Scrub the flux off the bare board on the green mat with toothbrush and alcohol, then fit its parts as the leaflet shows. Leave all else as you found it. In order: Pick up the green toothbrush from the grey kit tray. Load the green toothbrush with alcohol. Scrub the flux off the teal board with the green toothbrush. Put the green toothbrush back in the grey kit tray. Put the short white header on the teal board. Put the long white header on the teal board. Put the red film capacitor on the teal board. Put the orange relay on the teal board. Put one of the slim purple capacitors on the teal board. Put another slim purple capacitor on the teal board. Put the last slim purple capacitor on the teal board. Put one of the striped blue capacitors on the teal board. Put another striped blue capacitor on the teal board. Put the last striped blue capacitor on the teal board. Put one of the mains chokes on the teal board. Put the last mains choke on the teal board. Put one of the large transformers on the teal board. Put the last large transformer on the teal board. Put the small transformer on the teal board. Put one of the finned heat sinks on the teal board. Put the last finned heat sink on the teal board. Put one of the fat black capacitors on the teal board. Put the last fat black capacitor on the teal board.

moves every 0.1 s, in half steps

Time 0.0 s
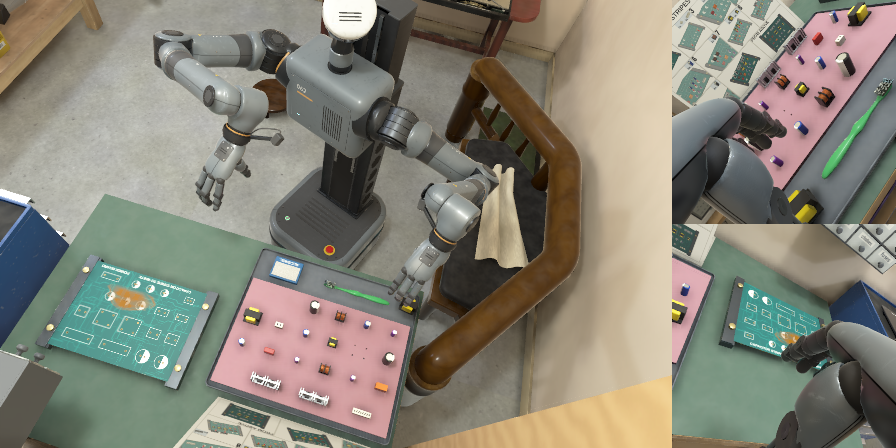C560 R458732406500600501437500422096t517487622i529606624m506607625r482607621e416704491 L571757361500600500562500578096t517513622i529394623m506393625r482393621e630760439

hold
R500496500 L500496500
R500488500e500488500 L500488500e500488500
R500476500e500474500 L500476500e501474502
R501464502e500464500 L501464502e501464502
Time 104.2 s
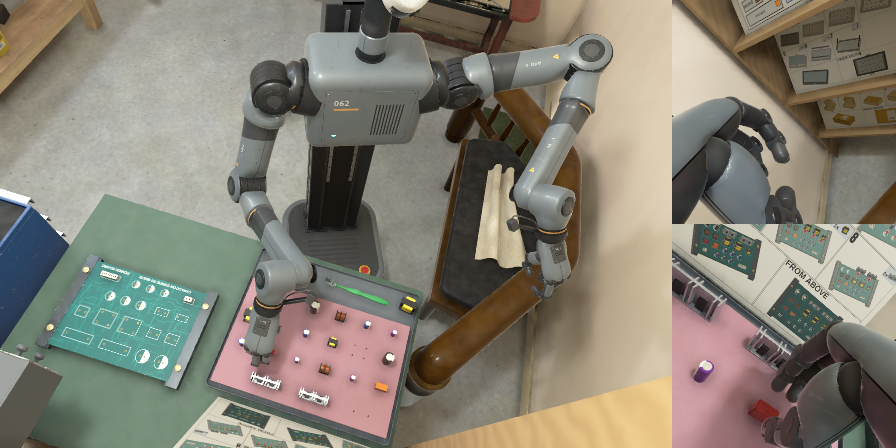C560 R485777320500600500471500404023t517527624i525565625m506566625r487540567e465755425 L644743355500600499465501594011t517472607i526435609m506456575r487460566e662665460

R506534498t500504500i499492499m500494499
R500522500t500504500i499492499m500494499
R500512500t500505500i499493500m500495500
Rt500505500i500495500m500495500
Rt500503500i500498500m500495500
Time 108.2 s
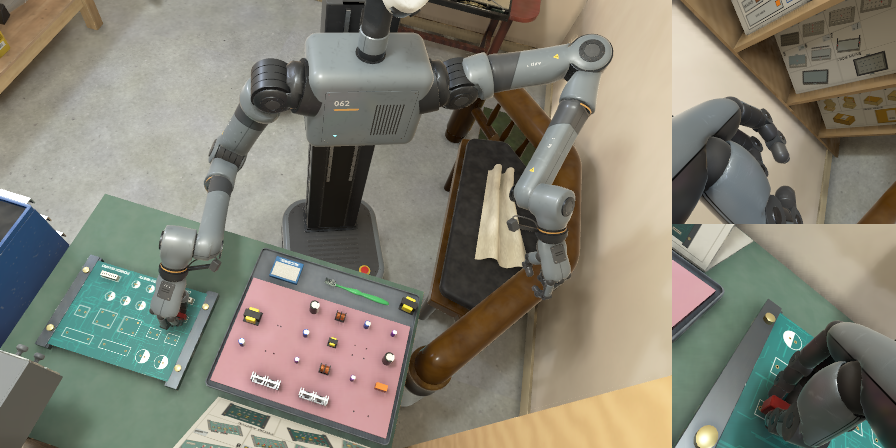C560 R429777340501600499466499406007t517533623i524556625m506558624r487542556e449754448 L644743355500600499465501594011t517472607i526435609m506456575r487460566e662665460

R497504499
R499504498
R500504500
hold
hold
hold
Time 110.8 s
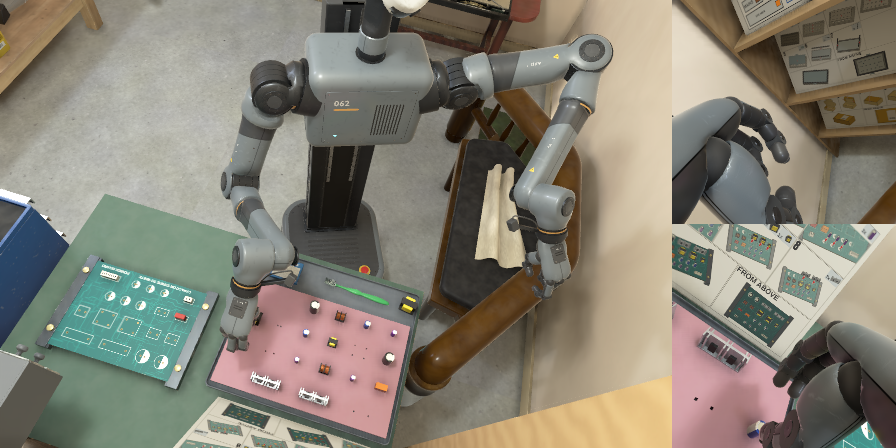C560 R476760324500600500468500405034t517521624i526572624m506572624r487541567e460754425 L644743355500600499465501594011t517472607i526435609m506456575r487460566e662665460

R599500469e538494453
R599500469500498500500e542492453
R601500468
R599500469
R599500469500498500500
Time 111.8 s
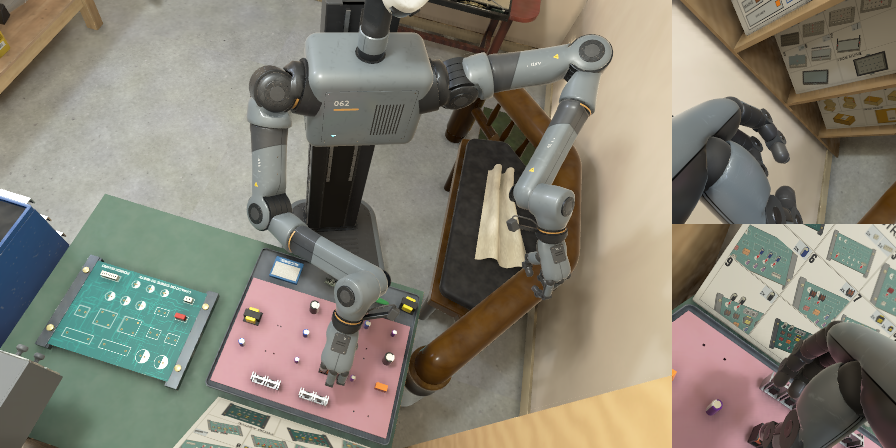C560 R530761307500600500470500405034t517521624i526572624m506572624r487541567e482743398 L644743355500600499465501593011t517472607i526435609m506456575r487460566e662665460

R600504471500498500500e530442442
R594512471e531438446
R578526476e529448459
R557540480e531466478
R534542487499498498500
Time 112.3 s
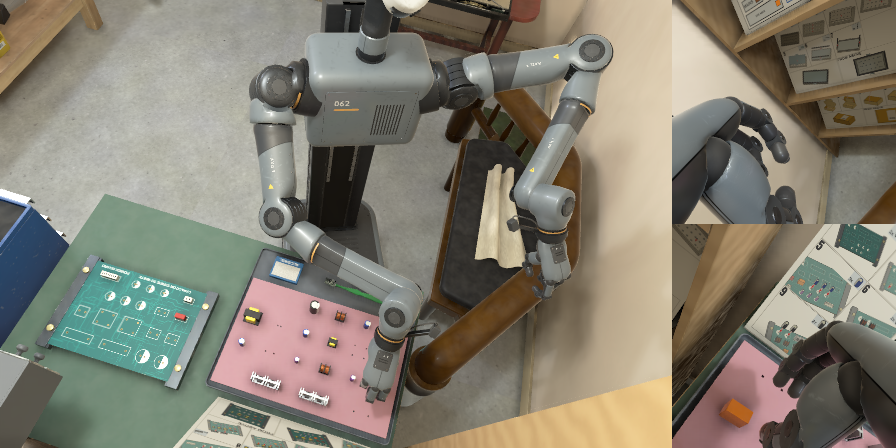C560 R551767300499600501471500404034t517521624i526572624m506572624r487541567e491729386 L644743355500600499465501593011t517472607i526435609m506456575r487460566e662665460

R517538495
R504522501
R501508502
hold
hold
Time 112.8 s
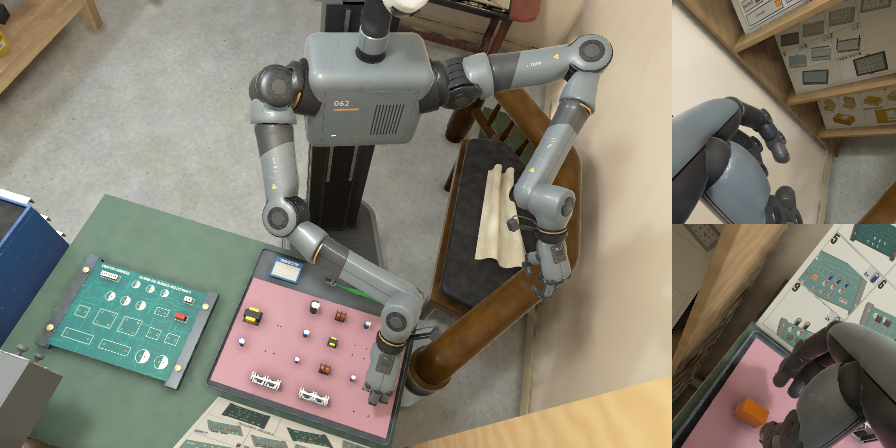C560 R552771300500600500471500404034t517521624i526572624m506572624r487541567e493729386 L644743355500600499465501594011t517472607i526435609m506456575r487460566e662665460

R508522498t500504500i500499500m500497500
R515542495t500506500i500496500m500495500
R511544496t500506500m500495500
R504534499t500505500i500496500m500495500
R500522500t500504500i500496500m500495500
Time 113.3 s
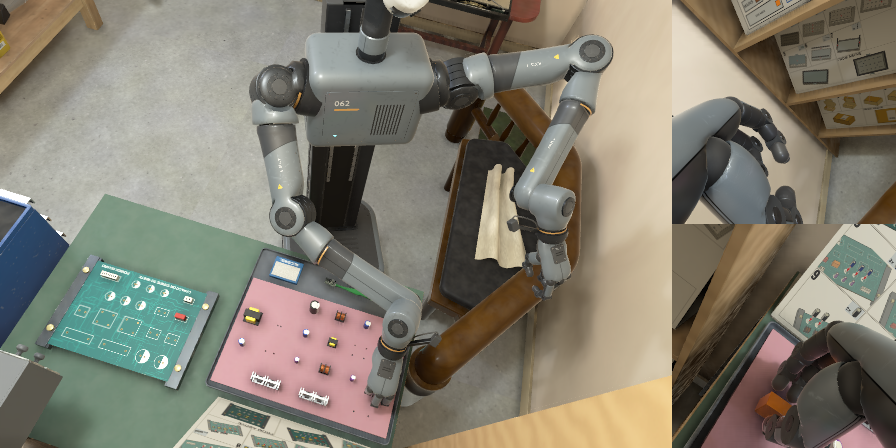C560 R554780299500600501471500404021t517528624i525567624m506565625r487541567e497729387 L644743355500600499465501594011t517472607i526435609m506456575r487460566e662665460

R498510501t500505500i500496500m500495500
R498504501t500505500i500496500m500495500
Rt500505500i500496500m500495500
Rt500503500i500496500m500495500
R500500500t500500499i500496501m500500499
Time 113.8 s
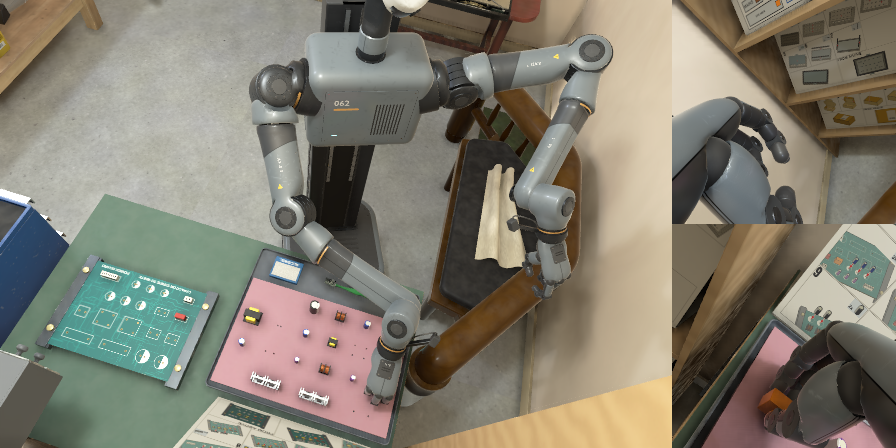C560 R554781299500600500471500404011t517532624i525561625m506560625r487541567e497730388 L644743355500600499465501594011t517472607i526435609m506456575r487460566e662665460

Ri500496500m500501499
Rt500506498i500499499m500497499
Rt501513497i500498498m500493498r500500498
Rt502518495i500495498m500491497r500500497
R500498500t502517495i499493498r500500497
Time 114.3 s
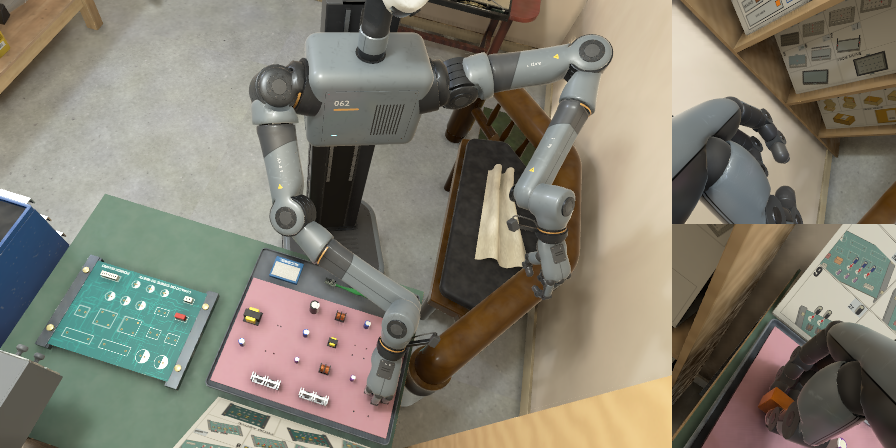C560 R554781299500600501471500404009t517535623i525561624m506559625r487541564e497730388 L644743355500600499465501594011t517472607i526435609m506456575r487460566e662665460

R500492500r500500497
R500482500m500491496r500500497
R500468500r500500497
R496454501r500500497
R481440506
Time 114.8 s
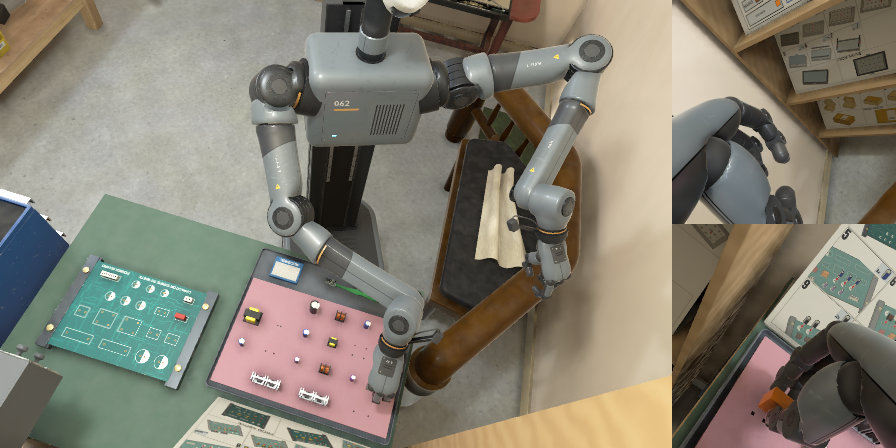C560 R554773299500600500471500404009t517535623i525561625m506560625r487541560e496729387 L644743355500600499465501594011t517472607i526435609m506456575r487460566e662665460

R461434510r500501497e446496488
R435450518e423504495
R412470527e411518511
R401486531i499492497m500490496r500501499
R399496532
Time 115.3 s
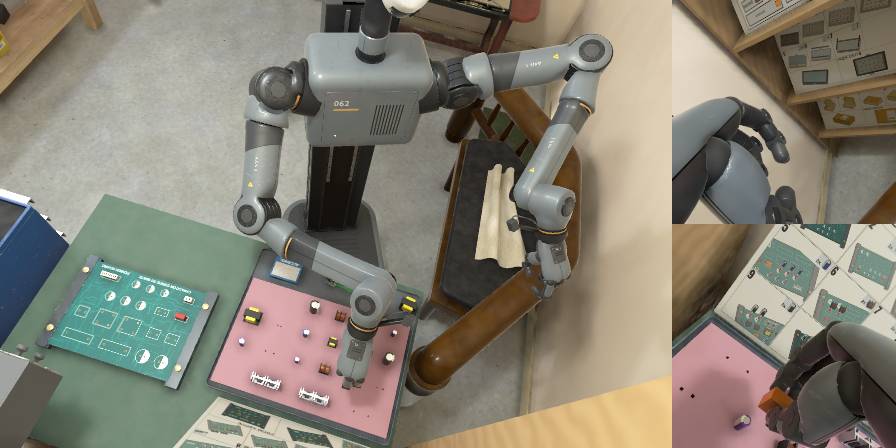C560 R533763306500600500471500404009t517535623i525560624m506559625r487542557e476732388 L644743355500600499465501594011t517472607i526435609m506456575r487460566e662665460

R399500532
R397502532
R397502532
R399502532e419504548
R399500532
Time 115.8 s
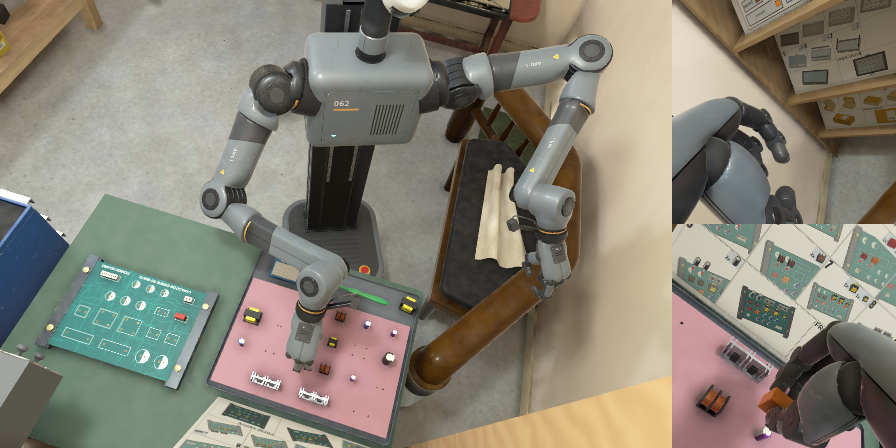C560 R506763315500600500471500404009t517535623i525560624m506559625r486542557e454737401 L644743355500600499465501594011t517472607i526435609m506456575r487460566e662665460

R399500532
R399500532
R399500532
R399500532e432482565
R399500532500498500500
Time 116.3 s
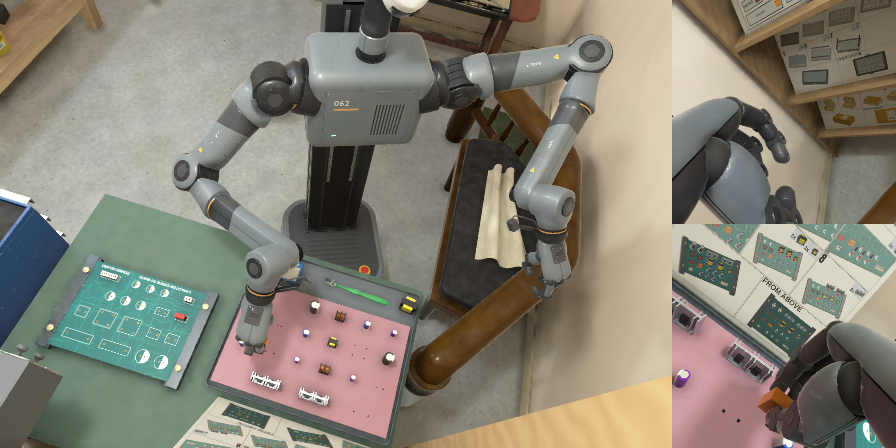C560 R479763323500600500472500404009t517535623i525560624m506559625r486542557e435735417 L644743355500600499465501594011t517472607i526435609m506456575r487460566e662665460

R399500532
R401500531
R401500531
R401500531
R399500532
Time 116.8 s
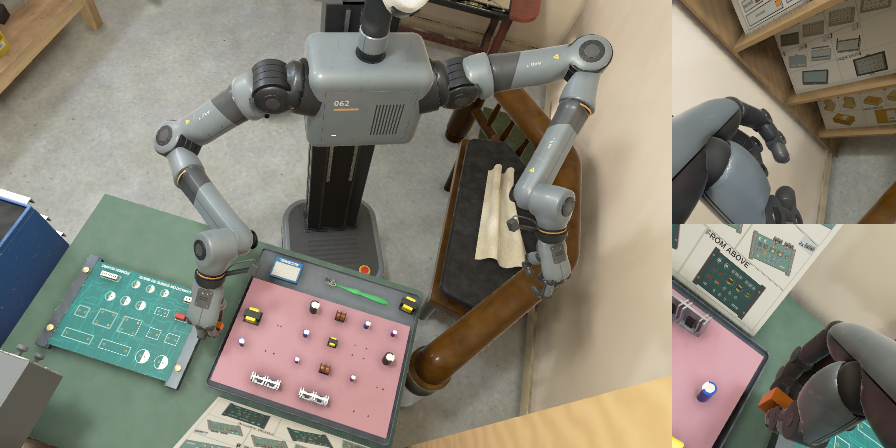C560 R452763332501600500472500404009t517535623i525560624m506559625r486542557e423728436 L644743355500600499465501594011t517472607i526435609m506456575r487460566e662665460

R399500534503500501500
R399502534
R401502531e482472556
R400512529e487478552
R406522527e495486544
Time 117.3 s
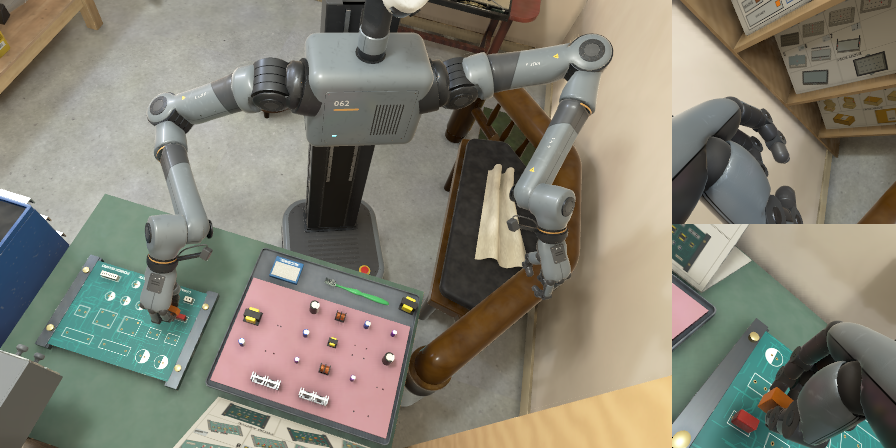C560 R425765341500600501473501404009t517535623i525560624m506559625r486542557e417721452 L644743355500600499465501594011t517472607i526435609m506456575r487460566e662665460

R427540523t501515495m500490495
R454550514
R477548507
R492534502
R500518500
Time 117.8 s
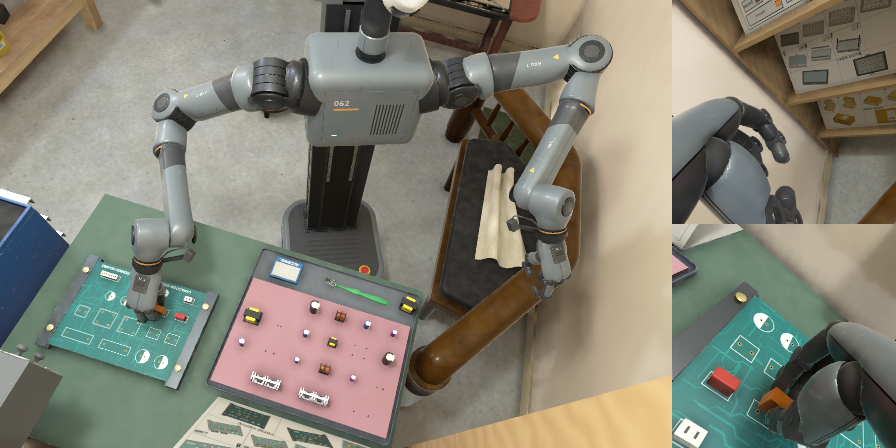C560 R416776344500600501472501404009t517534623i525560624m506559625r486542557e419723457 L644743355500600499465501594011t517472607i526435609m506456575r487460566e662666460

hold
hold
hold
R501504504498492501500
R502508506497486503500
R501508504497488503500
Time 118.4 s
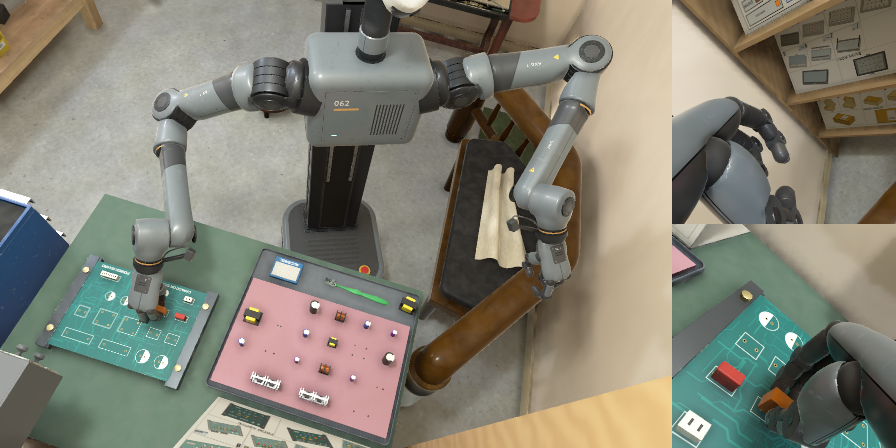C560 R416777344499600500477500403009t517534623i525560624m506559625r486542557e419723458 L644743355500600499465501594011t517472607i526435609m506456575r487460566e662666460

hold
R500504500
R497504499
R498504501
R500504500
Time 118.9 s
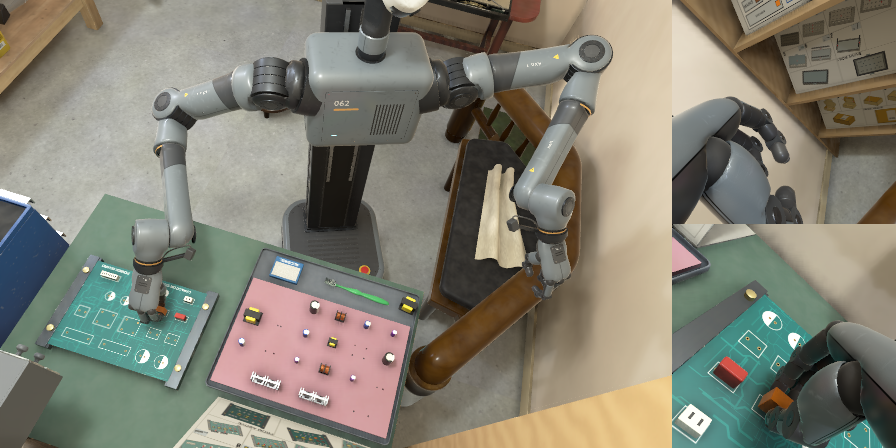C560 R416778344499600499480499402009t517534623i525560624m506559625r486542557e419723458 L644743355500600499465501594011t517472607i526435609m506456575r487460566e662666460

hold
hold
hold
R501502502t500507498i500497499m500495498
R501504502t500501500i500499500m500499500
R500504500t500499500i500501500m500501500
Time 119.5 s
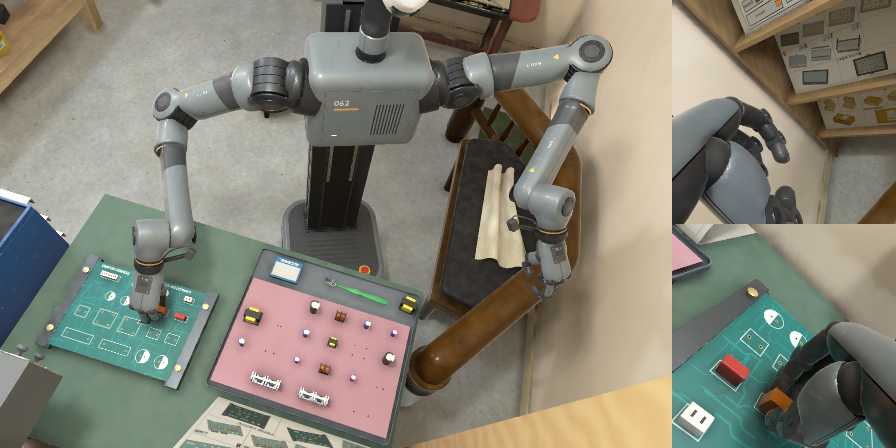C560 R416779344499600499480499402010t517533624i525561624m506559625r486542557e419723458 L644743355500600499465501594011t517472607i526435609m506456575r487460566e662666460

Rt500499500i500502500m500502500
Rt500499500i500502500m500502500
R500500500t500498500i500503500m500503500
R500490500t500492500i501508500m500509500r500499504
R502474499t500491499i501508500m500509499r500499505
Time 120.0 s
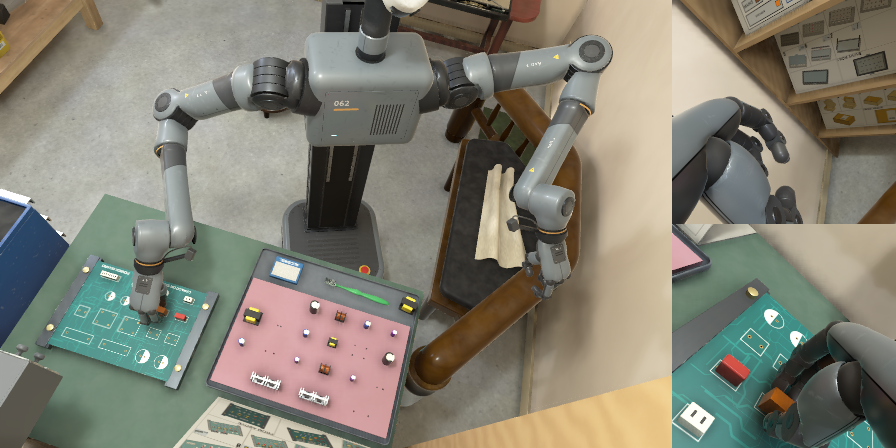C560 R416778344499600499480499402019t517529624i525565624m506564625r487542558e419723458 L644743355500600499465501594011t517472607i526435609m506456575r487460566e662666460

R504452499r500499505
R510434497t500497500m500503500r500499505
R536430489502502499500r500499505
R567438479
R589460470500504500500e495498458
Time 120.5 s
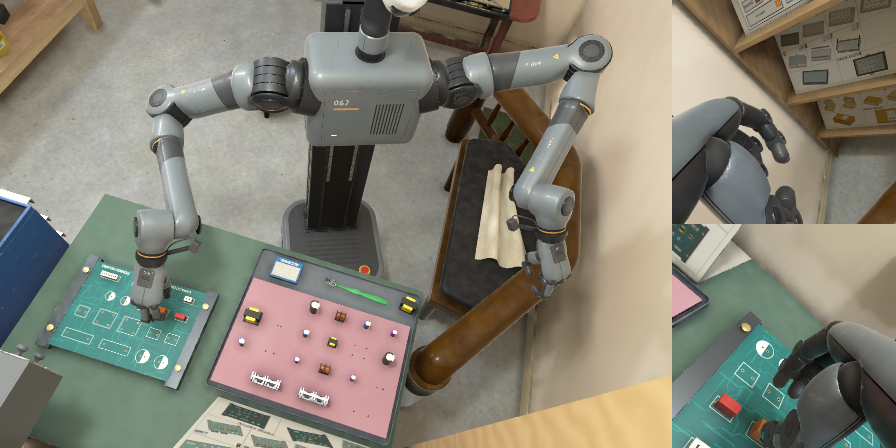C560 R424763342499600500479499402032t516522624i526571624m506571625r487540566e417719455 L644743355500600499465501594011t517472607i526435609m506456575r487460566e662666460

R601482466
R604494465500502500500
R604498465499502498500
R605500467499502498500
R605500467499502498500
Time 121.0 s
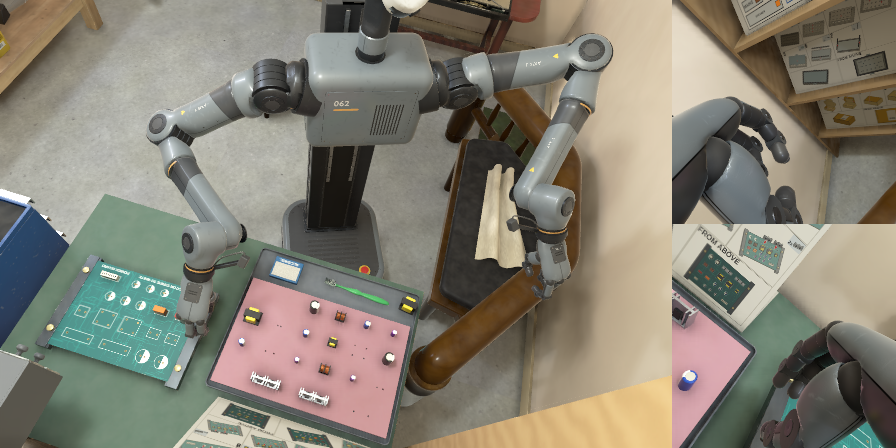C560 R452760332499600500476499403032t517522624i526571624m506571625r487540566e419724438 L644743355500600499465501594011t517472607i526435609m506456575r487460566e662665460

R605500467499504498500
R604500465
R604500465502502499500
R605500467
R603504468499502498500
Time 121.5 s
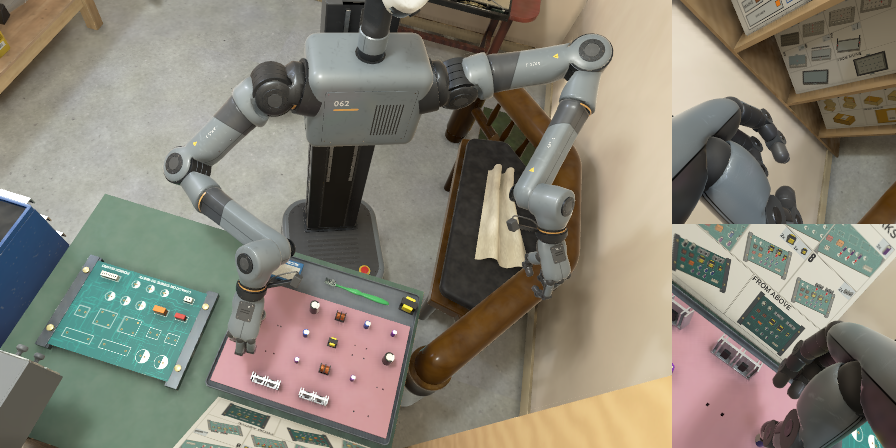C560 R480760323499600501473500404032t517522624i526571624m506571625r487540566e432732417 L644743355500600499465501594011t517472607i526435609m506456575r487460566e662665460

R601510468
R586526473500502500500
R564538478500502500500e546512467
R538544488e527510485
R517538495e513508500
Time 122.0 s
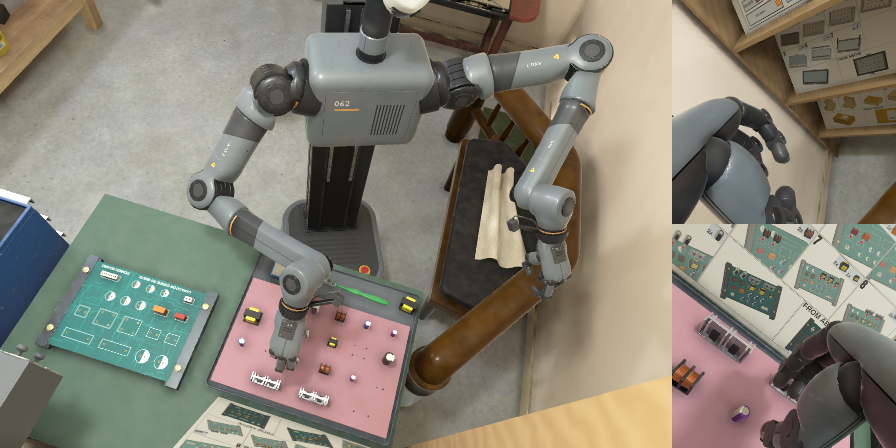C560 R500768316499600501471501404032t517522624i526571624m506571625r487540566e446736405 L644743355500600499465501594011t517472607i526435609m506456575r487460566e662665460

R506522498
R500506500
hold
hold
R508524498t500504500i500498500m500497500
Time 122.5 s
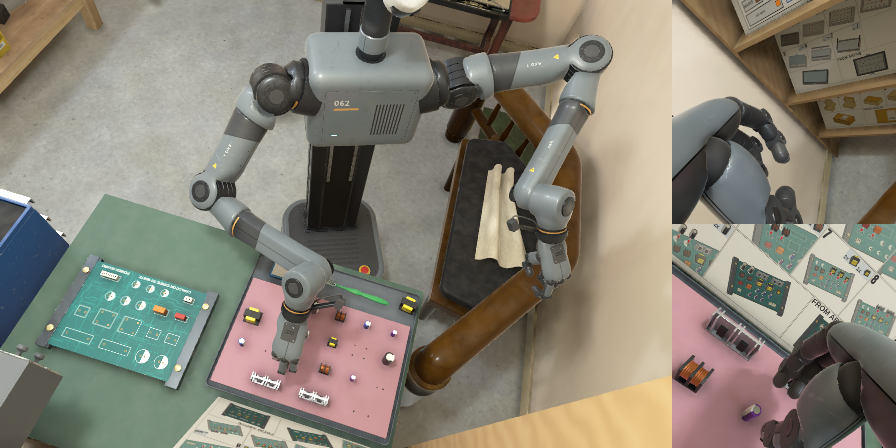C560 R501771316500600500472500404032t517522624i526571624m506571625r487540566e447737406 L644743355500600499465501593011t517472607i526435609m506456575r487460566e662666460

R516546497t500506500i500496500m500495500
R514546498i500496500m500495500
R506534498t500505500i500496500m500495500
R500522500497500499500t500504500i500496500m500495500
R498512501t500504500i500496500m500495500
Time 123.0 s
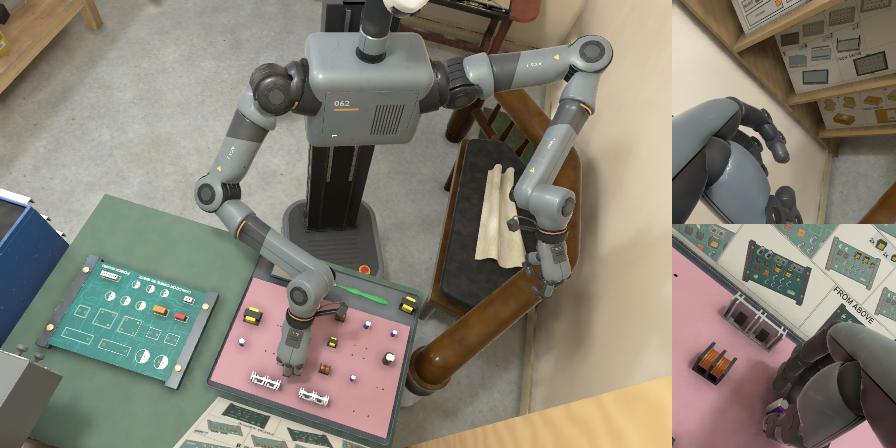C560 R503780315500600500472500404018t517530624i525565624m506564625r487540566e450739407 L644743355500600499465501594011t517472607i526435609m506456575r487460566e662666460

Rt500505500i500496500m500495500
R500500500t500505500i500496500m500495500
Rt500505500i500496500m500495500
Rt500505500i500495500m500495500
Rt500500499i500495500m500499500
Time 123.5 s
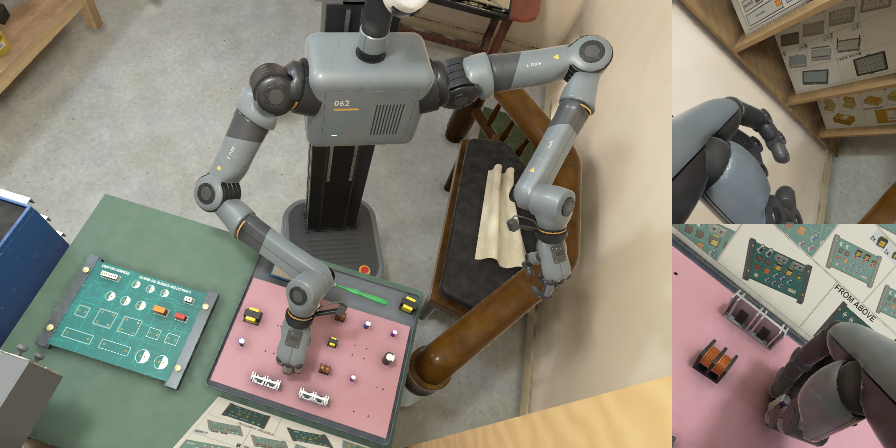C560 R503781315500600499472500404006t517536624i525559625m506557625r487540566e449739407 L644743355500600499465501594011t517472607i526435609m506456575r487460566e662666460

Rt500502499i500499500m500499499
Rt501508498i500498499m500496498r500500499
Rt501514496i500497498m500494497r500500497
Ri500495498
Rr500500497
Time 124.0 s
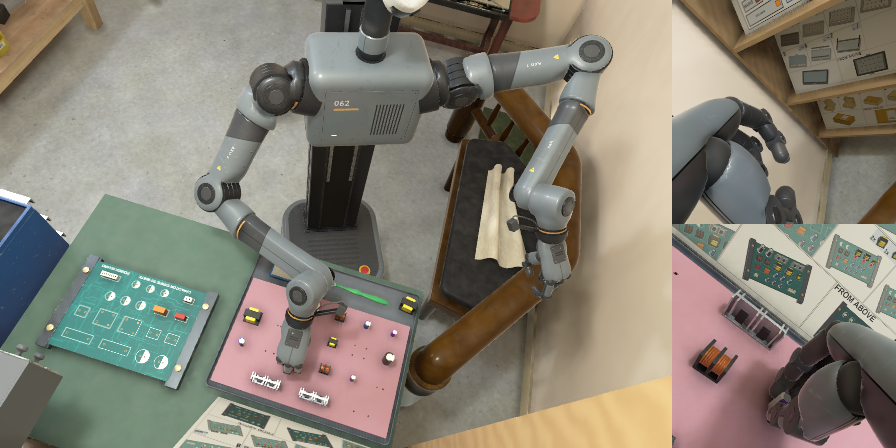C560 R503781315500600500472500404002t517538623i525559625m506555624r487540564e449739407 L644743355500600499465501594011t517472607i526435609m506456575r487460566e662666460

Rt501510497i499493498r500500497
Rr500500497
Rr500500497
Rt501511496r500500497
Ri499493497
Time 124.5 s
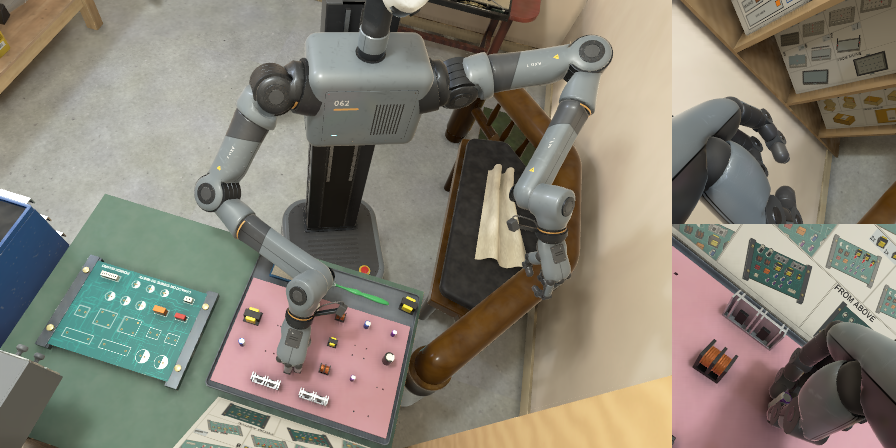C560 R503781315500600499472500404002t517538623i525559625m506555624r487540559e449739407 L644743355500600499465501594011t517472607i526435609m506456575r487460566e662666460

Rt501512496i499492497r500501498
hold
R500498500
R500492500r500501499
R500484500
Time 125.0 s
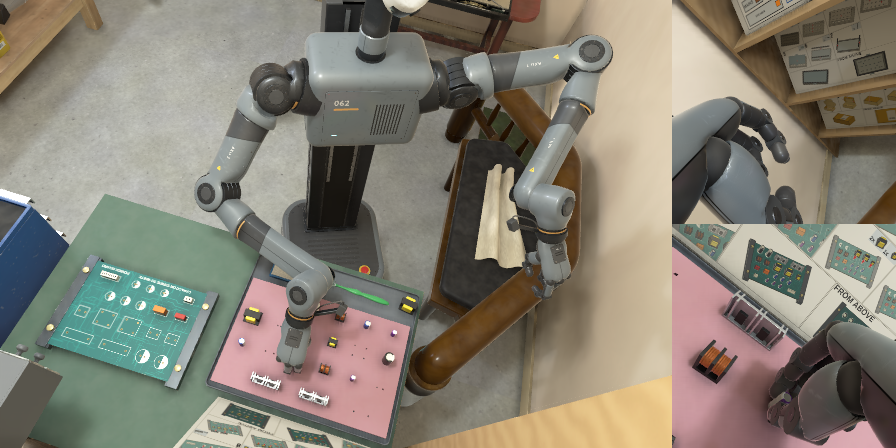C560 R503780315500600499472500404002t517539623i525559624m506555624r487542557e449739407 L644743355500600499465501594011t517472607i526435609m506456575r487460566e662666460

R500470500
R496454501
R486440509e481482493
R467436516
R442448529r500501500
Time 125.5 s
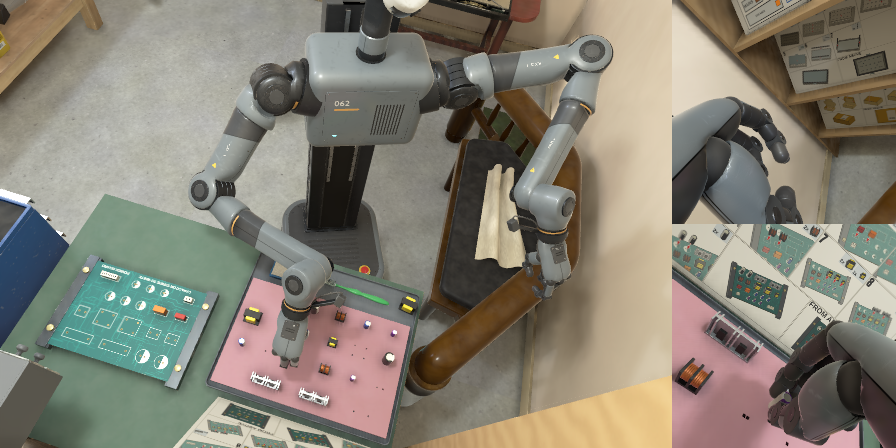C560 R500768317500600499472499404002t517539623i525559624m506555624r487542557e445736407 L644743355500600499465501594011t517472607i526435609m506456575r487460566e662665460

R420466538502500499500t502514495i499491497m500495498
R410484541
R407496544
R407500544e437474574
R407500544e442468575
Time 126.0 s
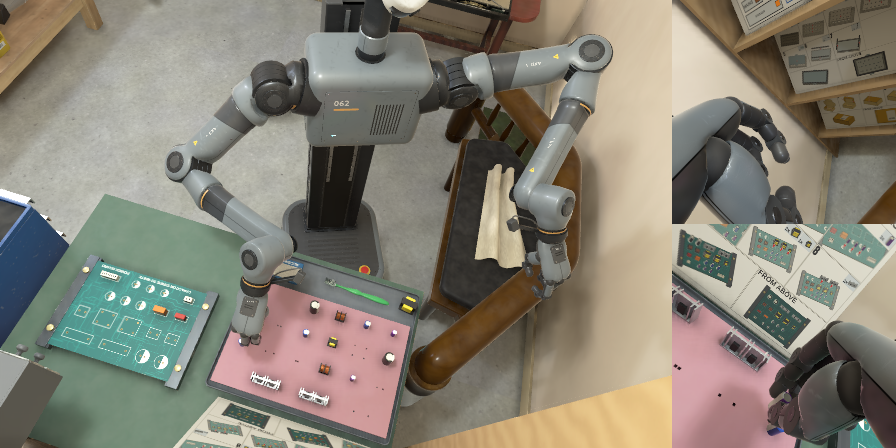C560 R476763328501600500472500404001t517539623i525559625m506554624r486543557e429731424 L644743355500600499465501594011t517472607i526435609m506456575r487460566e662665460

R407500544e449466577
R407500544 Le503504501
R406500540
R404500536
R404500536
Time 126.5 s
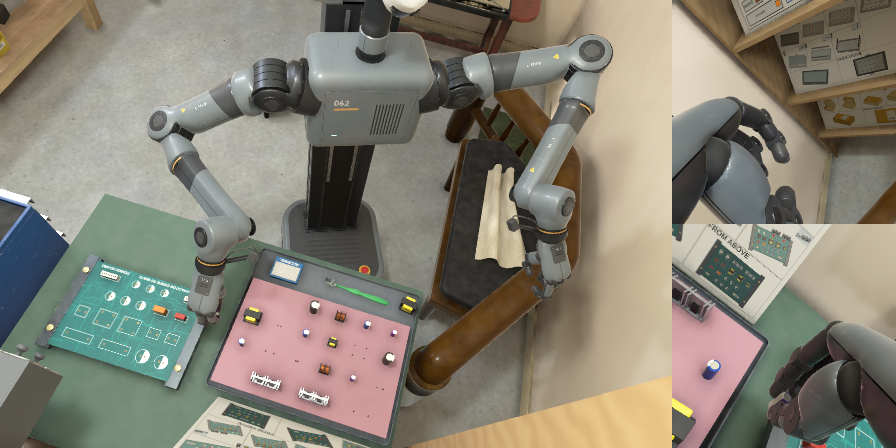C560 R451763339501600500472500404001t517539623i525559625m506554624r486543557e418722445 L644743355500600499465501594011t517472607i526435609m506456575r487460566e662666460

R404500536
R404502541
R407504546
R413512550
R419524550
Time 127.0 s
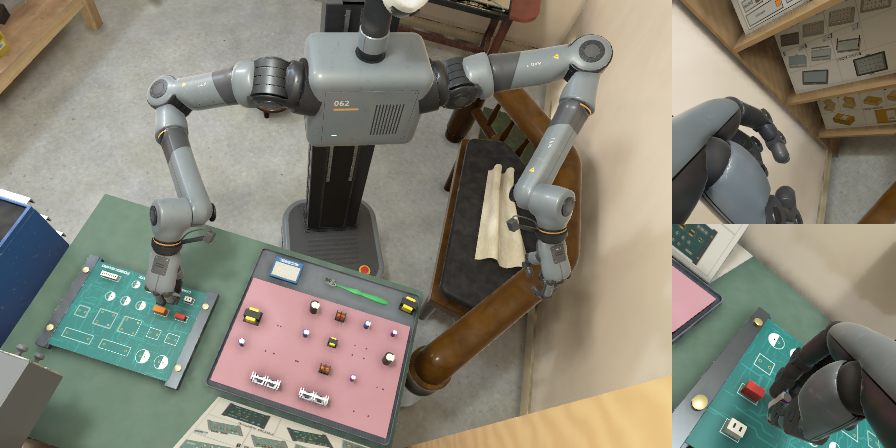C560 R426764351501600500472500404001t517539623i525559625m506554624r486543557e417717464 L644743355500600499465501594011t517472607i526435609m506456575r487460566e662666460

R439540538
R458550521
R478546509
R492534502
R500518500500498500500
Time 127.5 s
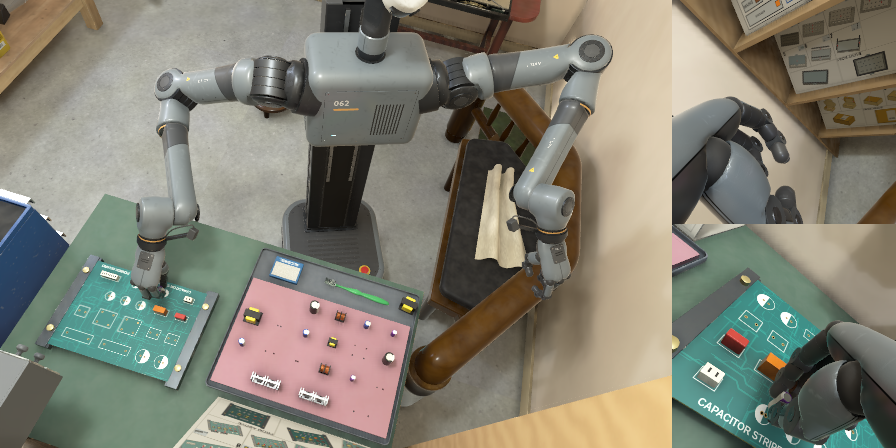C560 R416775357501600500472500404001t517539623i525559625m506554624r486543557e419719471 L644743355500600499465501594011t517472607i526435609m506456575r487460566e662666460

hold
Ri499490496
hold
R501500502
R500504506494502500500
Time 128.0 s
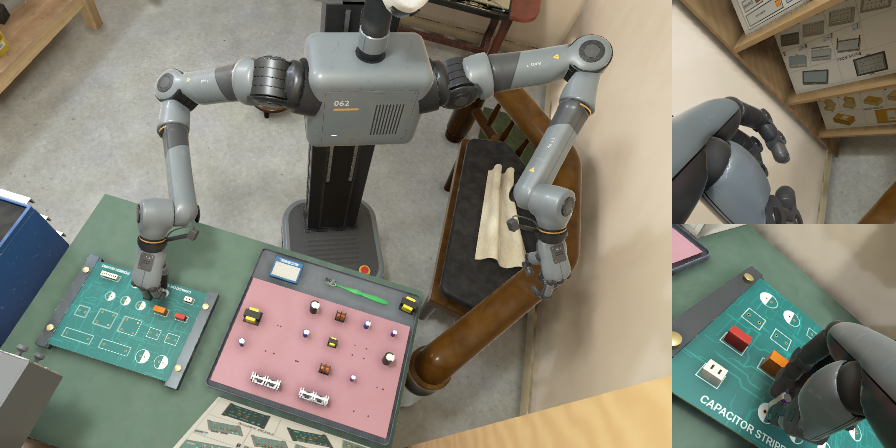C560 R416776357501600500472500404001t517539623i525559624m506554624r486543557e419719471 L644743355500600499465501594011t517472607i526435609m506456575r487460566e662666460

R500510508487504498500t501511496i499491497m500497499
R500510506489502499500t501509497i499492498m500498500
R498506501
R497504499
R499504498
